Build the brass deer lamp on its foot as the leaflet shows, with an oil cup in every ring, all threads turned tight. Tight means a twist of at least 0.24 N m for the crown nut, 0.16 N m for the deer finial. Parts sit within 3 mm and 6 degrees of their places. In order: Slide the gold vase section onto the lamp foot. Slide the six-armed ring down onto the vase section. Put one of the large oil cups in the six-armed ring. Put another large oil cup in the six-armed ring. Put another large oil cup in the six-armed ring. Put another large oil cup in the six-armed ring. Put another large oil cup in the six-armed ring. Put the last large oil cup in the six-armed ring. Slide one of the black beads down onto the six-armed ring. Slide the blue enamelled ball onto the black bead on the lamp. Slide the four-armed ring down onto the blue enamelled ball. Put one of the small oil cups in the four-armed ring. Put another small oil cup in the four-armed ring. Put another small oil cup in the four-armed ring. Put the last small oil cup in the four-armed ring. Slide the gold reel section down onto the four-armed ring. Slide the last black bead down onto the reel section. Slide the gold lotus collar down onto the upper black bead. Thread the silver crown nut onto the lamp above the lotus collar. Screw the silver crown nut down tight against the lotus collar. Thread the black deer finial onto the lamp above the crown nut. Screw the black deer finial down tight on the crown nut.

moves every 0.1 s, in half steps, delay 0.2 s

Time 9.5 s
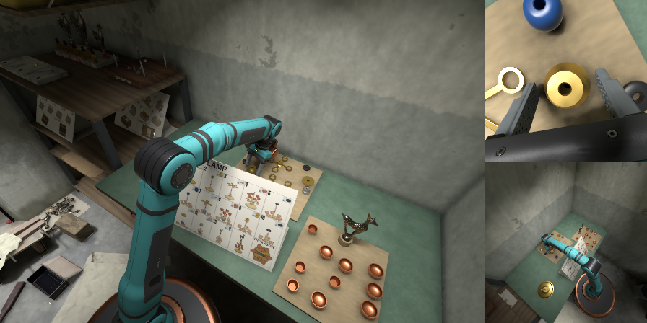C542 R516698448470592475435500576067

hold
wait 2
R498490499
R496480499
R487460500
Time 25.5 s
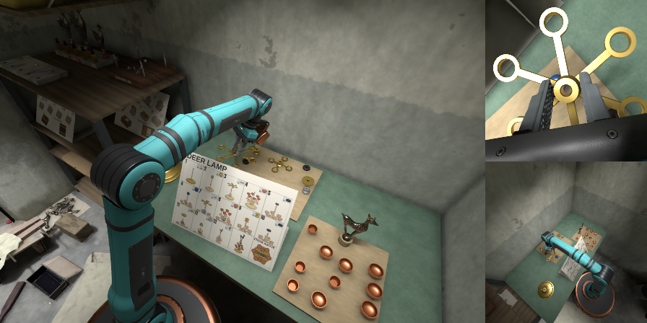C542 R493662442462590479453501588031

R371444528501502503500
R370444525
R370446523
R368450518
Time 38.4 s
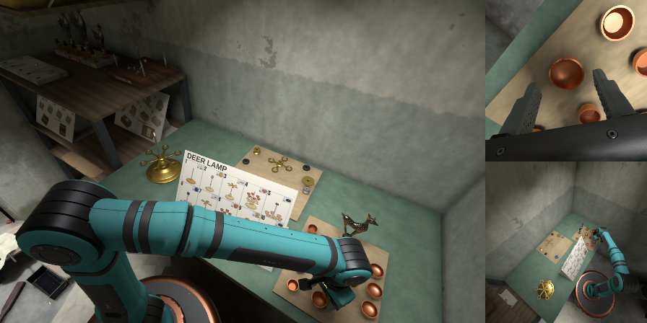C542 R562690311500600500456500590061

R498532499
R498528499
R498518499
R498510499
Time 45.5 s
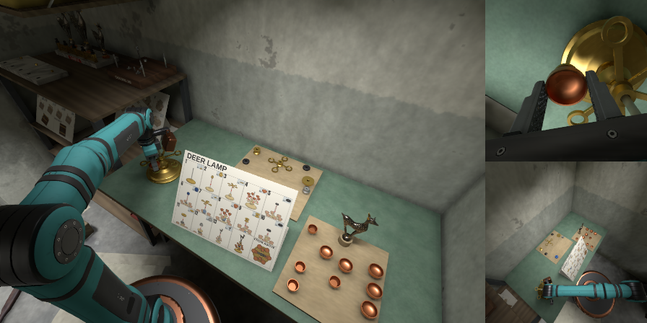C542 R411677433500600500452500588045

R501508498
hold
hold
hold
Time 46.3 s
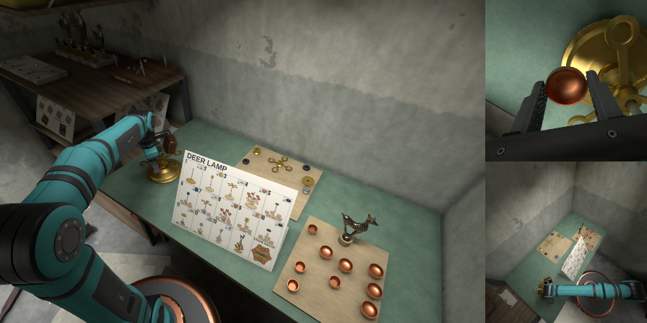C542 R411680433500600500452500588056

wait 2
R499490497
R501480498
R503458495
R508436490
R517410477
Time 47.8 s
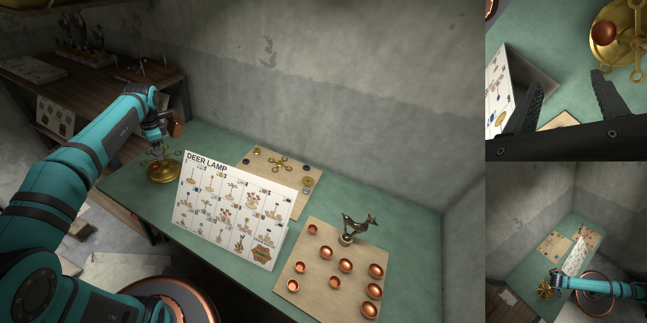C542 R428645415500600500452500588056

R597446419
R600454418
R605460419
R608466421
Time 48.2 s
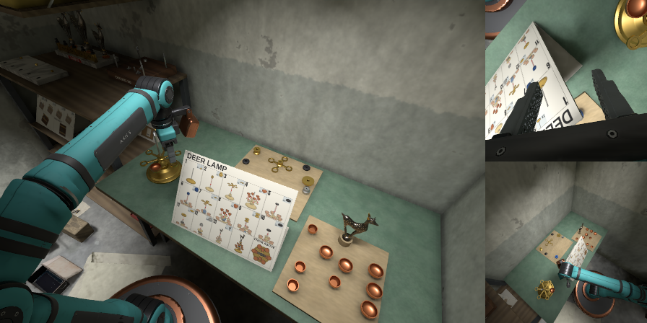C542 R445635401499600500451500587059

R610470422499498497500
R611474424
R613478426
R616482425
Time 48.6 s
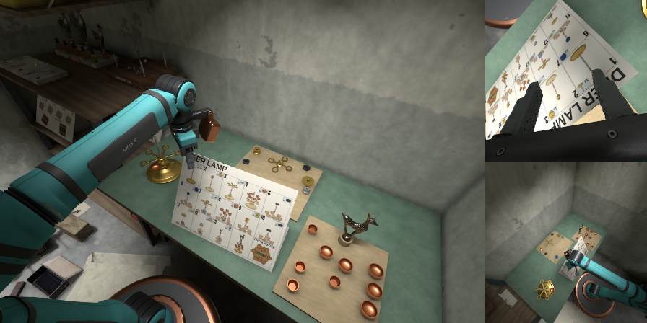C542 R464630388499600500451500587059

R618486426498498499503
R618490429
R619492432
R621496434
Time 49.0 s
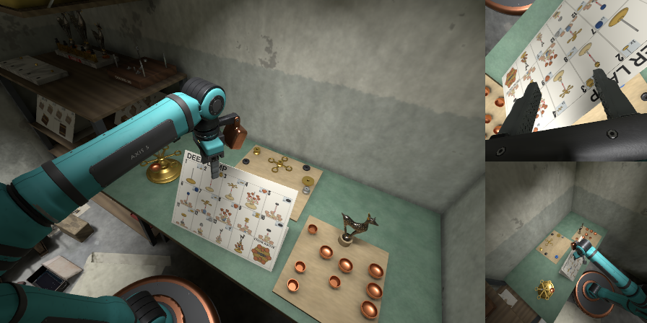C542 R484627376499600500450499587062

R623500435
R625504436499498497500
R626506439
R625510441
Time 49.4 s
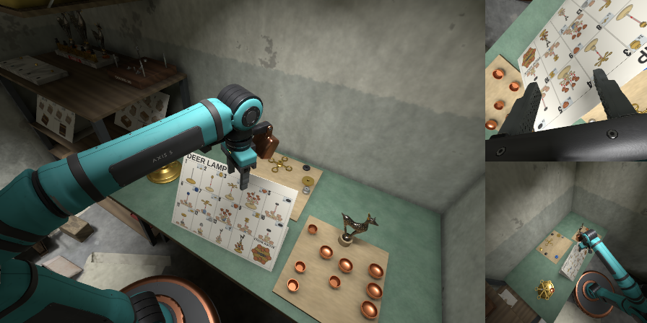C542 R502627366499600500450499587062

R627512442
R626516444
R628520448
R626524451498498499500
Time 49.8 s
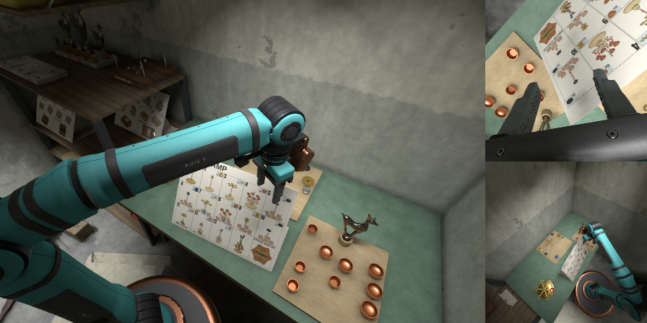C542 R526629355499600501449499586062

R628528452
R627530454
R626534457
R626538461499498497500
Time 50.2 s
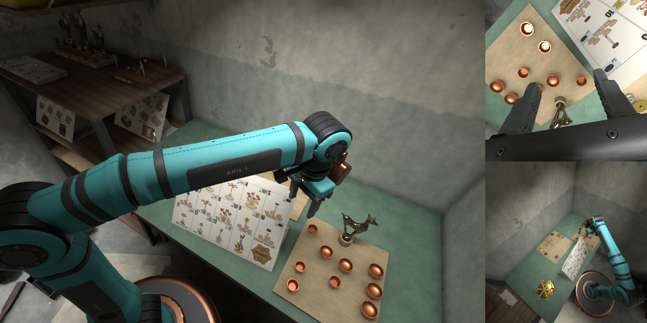C542 R549633346499600500449499586062

R624544465
R623550467
R620554468
R618558471
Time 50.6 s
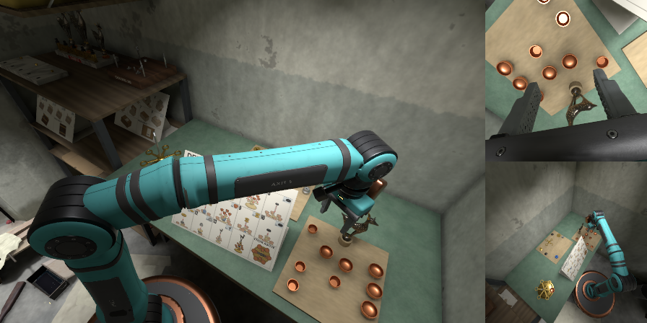C542 R571640340500600500448500585062

R614564474
R610570478
R606578480500498500500
R599586483
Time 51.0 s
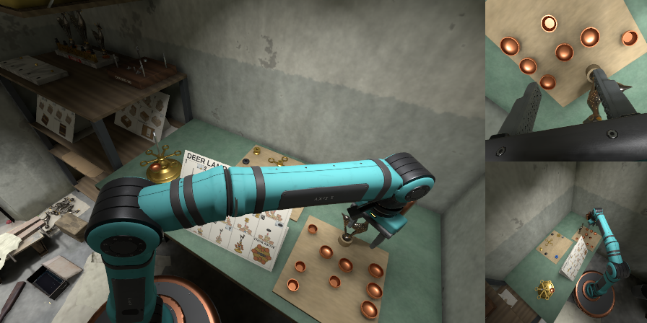C542 R591652335500600500448500585062

R591596485
R578604487
R564608492
R545606495
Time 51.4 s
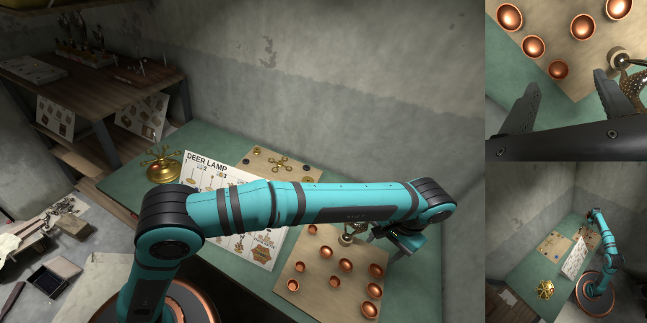C542 R606666333499600500447499585062

R530596497499498497500
R515574498
R506552499
R501526498
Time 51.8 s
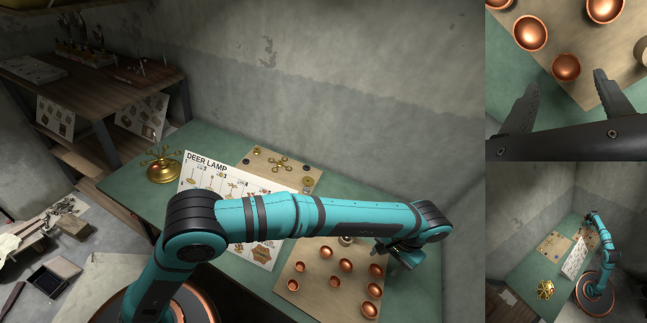C542 R615686333500600500447500585062

R498510499
hold
hold
hold
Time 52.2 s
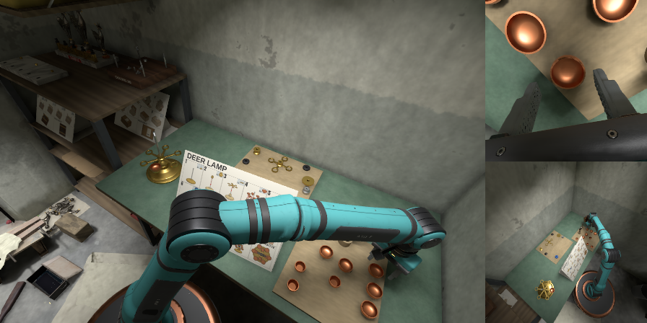C542 R615690333500600500446500584062

hold
hold
hold
R496496500
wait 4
R498504499
R498514499
R497526498
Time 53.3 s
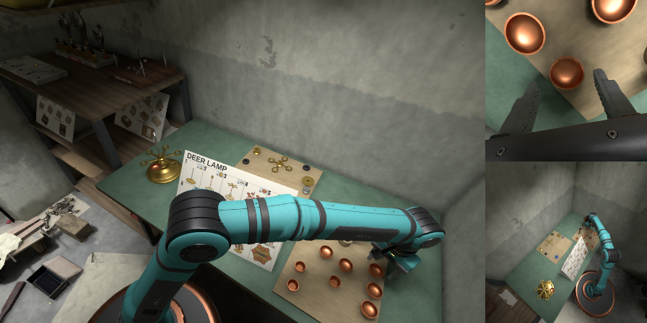C542 R615690333500600500446500584062

R497532498
R497532498
R498526499
R498518499
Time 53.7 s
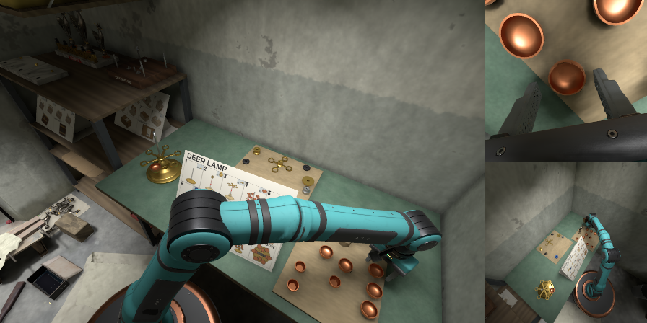C542 R615695333500600500446500584062

R498508499
R498502499
hold
R498496499500500500471
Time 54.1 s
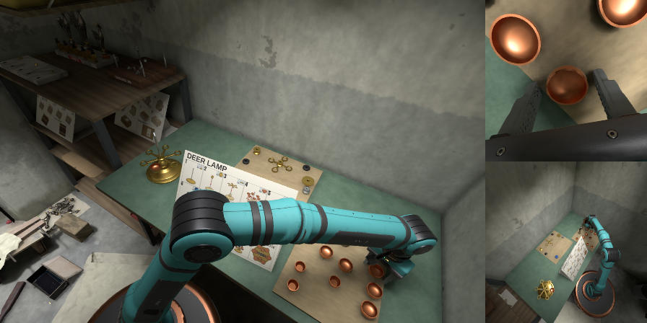C542 R615698333500600500446500584062

hold
hold
hold
hold
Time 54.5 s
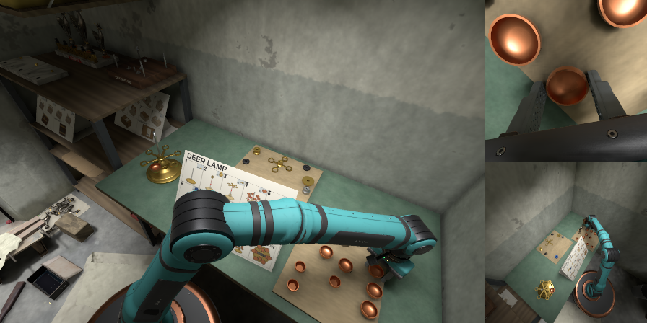C542 R615698333500600500446500584045

hold
R498488499
R498476499
R498452499
R497428501
R496398500
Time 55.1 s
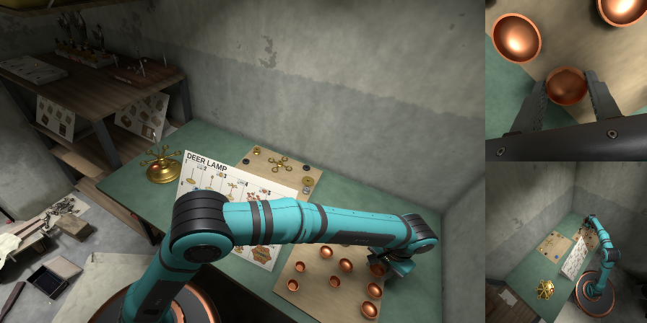C542 R615696333500600500446500584045

R497376501
R496362500
R493360503
R478368517
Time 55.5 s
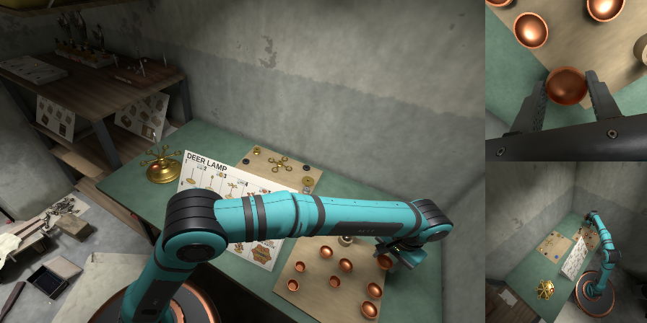C542 R615676333500600500446500584045

R457380534
R433404557
R415426571
R403454583
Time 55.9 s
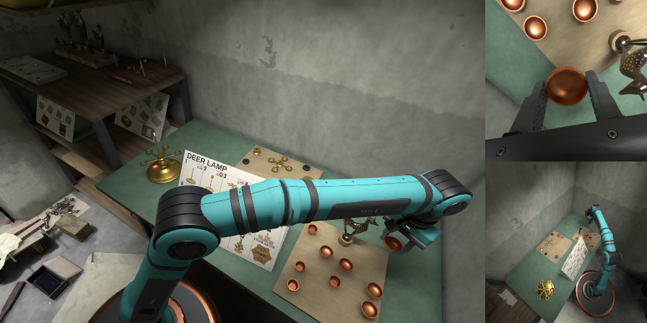C542 R609655338500600500446500584045

R398472587
R394486589
R394492589
R392496588
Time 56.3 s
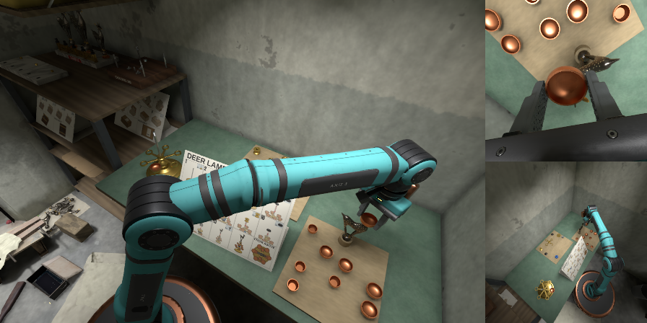C542 R592649353500600499447501584045

R392498588
R393498586
R392496585
R392496585
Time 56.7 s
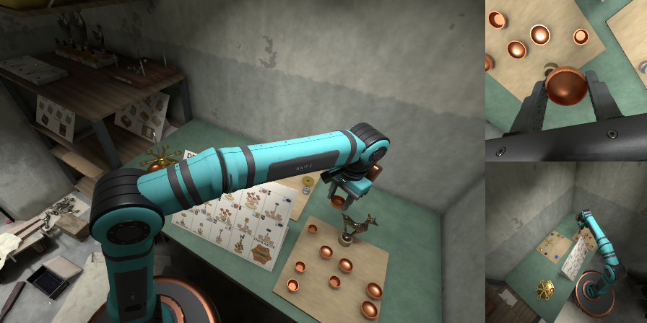C542 R573649369500600499446501584045

R389496586
R389498586
R390498584
R388498583
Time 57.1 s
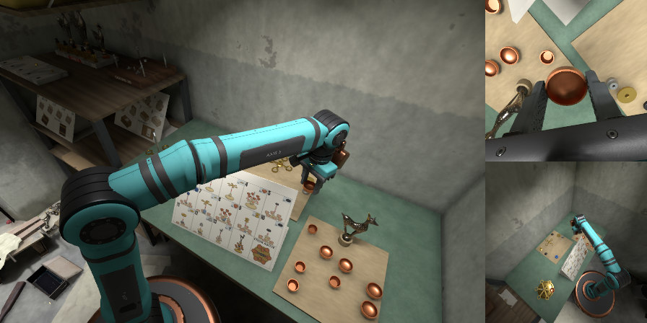C542 R555649384501600499447501584045

R388496580
R386496582
R388496580
R386498579
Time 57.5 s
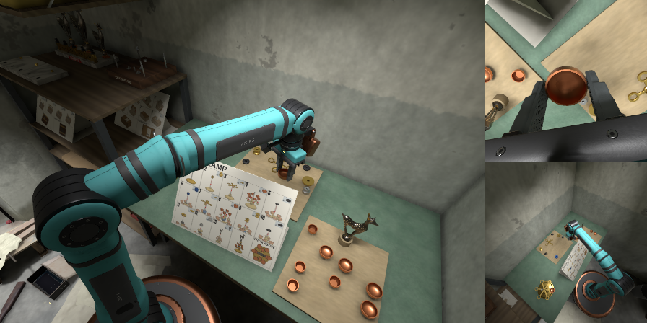C542 R535649399501600499446501584045

R384498578
R382498577
R382496577
R382496574
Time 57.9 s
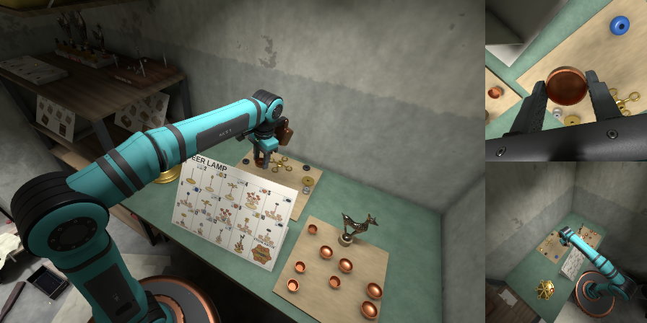C542 R515649413501600499447501584045

R382498574
R381498572
R380498573
R380496570
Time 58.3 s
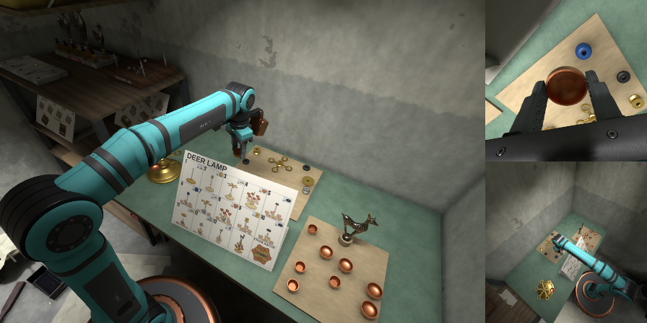C542 R495649426501600499446501584045

R380496570
R378498569
R378498569
R379500568
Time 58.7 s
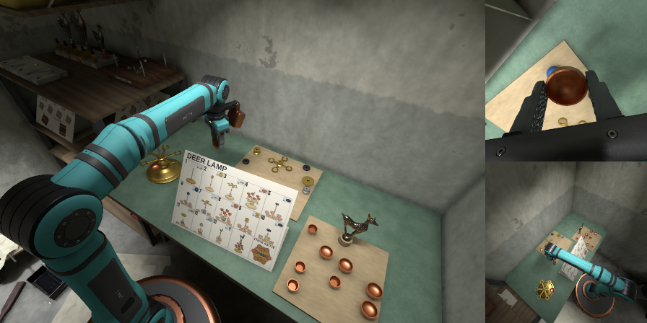C542 R477649437501600499446501584045

R379500568
R378502565
R377504564
R377512564
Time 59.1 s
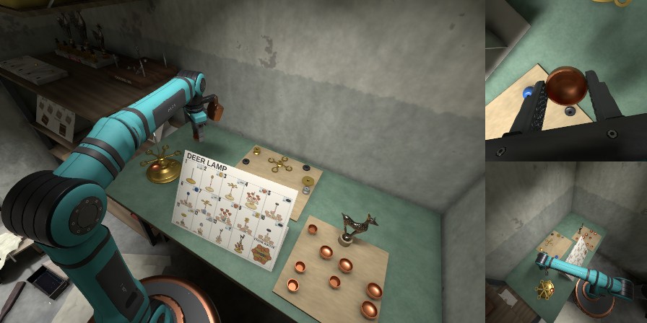C542 R453649450501600499447501584045

R378518565
R382530563
R384542559
R392562555
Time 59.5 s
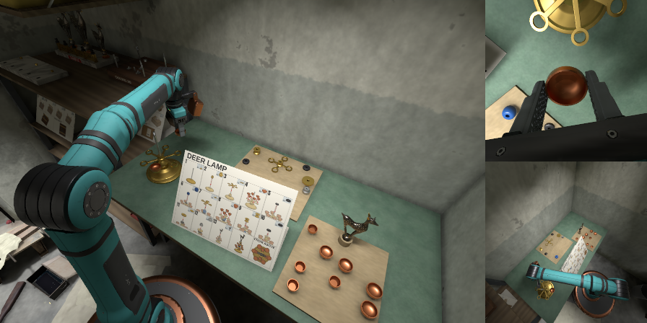C542 R434652460501600499446501584045

R405578549
R429588538
R453588525
R475574513
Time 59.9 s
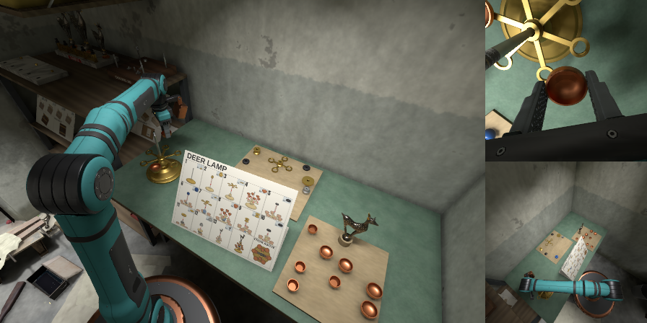C542 R414665470501600499446501584045

R490554505
R497530501
hold
hold
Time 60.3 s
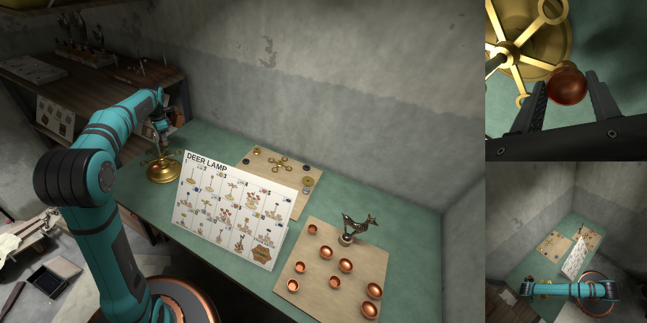C542 R411676472500600500446501584045

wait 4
R504496498
hold
hold
hold
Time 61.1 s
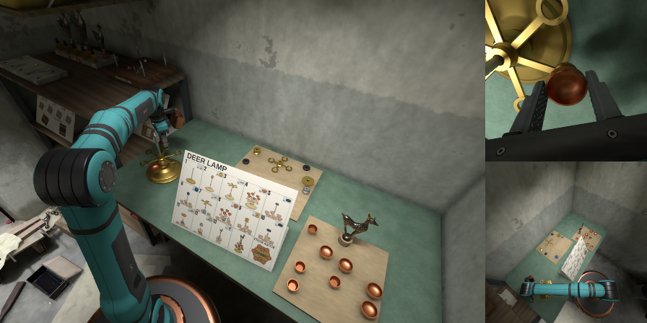C542 R411677472500600500446500584045

hold
R499502497
R499508497
R499514497
R501516498
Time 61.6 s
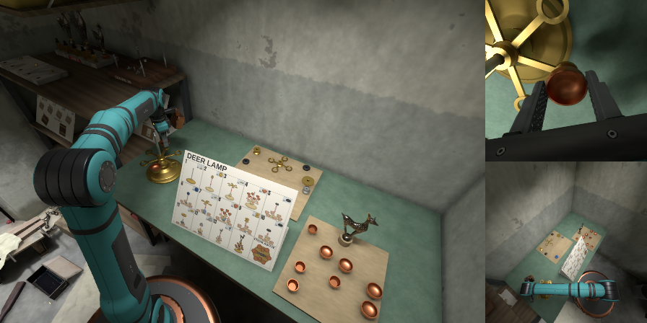C542 R411677472500600500446500584045

R501512498
R501508498
hold
hold
